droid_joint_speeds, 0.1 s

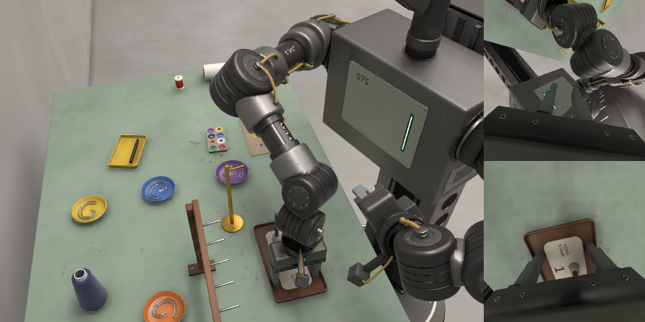R joints 108 -18 -117 90 -59 18 130, 424 91 817, -1 -3 -100, 94 -35 0, 80. L joints 103 63 -78 123 -41 58 -162, 355 176 1116, -37 -80 -47, 26 -57 78, 28. Torso joints 629. Base. Camera 775 483 1713, -36 -60 -71, -83 55 -5

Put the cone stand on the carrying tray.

[0.22, 0.06, 0.15, 0.07, -0.07, 0.18, 0.02, 0.27, 0.00, 0.00, 0.00, 0.01, 0.00, -0.01, 0.00, 0.74, 0.003, 0.000, 0.000, 0.00]
